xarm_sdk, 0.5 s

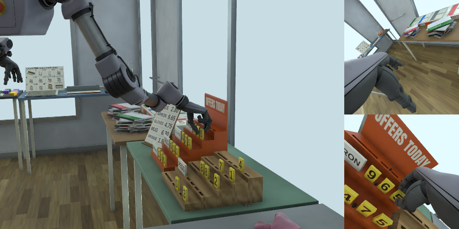R 418 -600 167, 0 -22 -98, 54 -82 19, 18, tips 15 30 124, 22 64 125, 5 64 125, -12 42 59, -27 39 54. L 593 425 346, 0 0 -100, -100 0 0, 96, tips 15 12 123, 26 -105 124, 5 -106 125, -16 -106 122, -40 -102 103. Base. Camera -1168 -868 547, 95 24 -19, 24 -97 -2
right.set_servo_cartesian([417.9, -600.1, 167.2, 169.1, 6.6, 31.9])
right.set_gripper_position(164)
right.move_thumb(15.1, 30.4, 123.8)
right.move_index(22.0, 64.1, 124.9)
right.move_middle(5.0, 63.6, 124.9)
right.move_ring(-11.6, 41.8, 59.3)
right.move_little(-27.4, 38.8, 54.1)
left.set_servo_cartesian([592.6, 424.8, 345.9, -180.0, 0.0, -90.0])
left.set_gripper_position(850)
left.move_thumb(15.0, 12.0, 123.1)
left.move_index(25.9, -105.4, 124.4)
left.move_middle(5.0, -106.2, 125.3)
left.move_ring(-16.1, -106.3, 121.7)
left.move_little(-39.7, -102.0, 103.2)
base.move(0.0, 0.0, 0.0)

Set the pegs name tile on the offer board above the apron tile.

right.set_servo_cartesian([393.2, -595.2, 191.1, 168.9, 6.3, 31.6])
right.set_gripper_position(175)
right.move_thumb(15.1, 29.1, 123.7)
right.move_index(22.4, 65.1, 124.9)
right.move_middle(5.0, 64.8, 124.9)
right.move_ring(-11.6, 40.8, 64.6)
right.move_little(-27.3, 37.4, 59.0)
left.set_servo_cartesian([592.7, 424.6, 345.9, -180.0, 0.0, -90.0])
base.move(0.2, 0.1, 0.0)
